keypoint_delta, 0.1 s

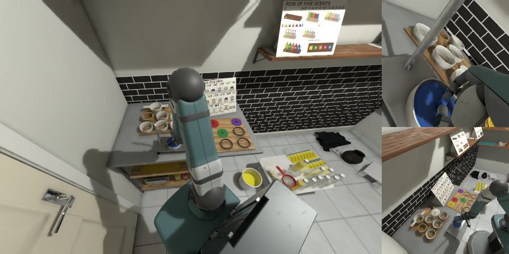R -109 728 510, -2 100 6, -37 -7 93, 1, tips 18 34 107, 19 55 109, 7 45 63. Base. Head -39 49. Camera 1598, 0 75 66, 100 0 0

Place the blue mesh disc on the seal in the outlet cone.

R500501500498500504502501495t500501499i500498499m500500500 B500500500
